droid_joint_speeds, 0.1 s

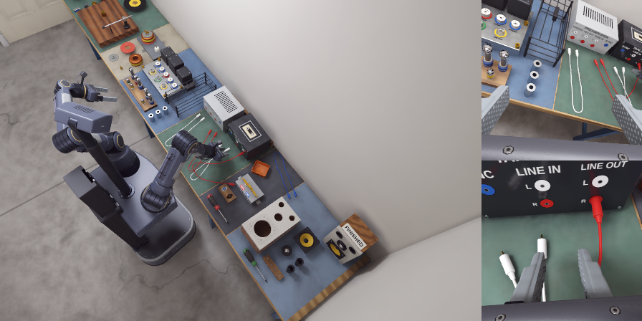R joints -24 45 -20 118 41 -27 152, 542 -169 67, 68 -11 -72, -16 -99 0, 34. L joints 49 -42 -18 117 32 81 112, 208 358 388, 76 -24 -61, -5 -95 31, 110. Torso joints 530. Base. Camera -70 -846 1779, 34 30 -89, 72 -69 4

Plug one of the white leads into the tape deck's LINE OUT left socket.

[0.05, 0.26, 0.26, -0.02, -0.16, -0.45, 0.24, 0.69, 0.00, 0.00, -0.01, 0.00, 0.00, 0.00, 0.00, 0.00, 0.000, 0.000, 0.000, 0.00]
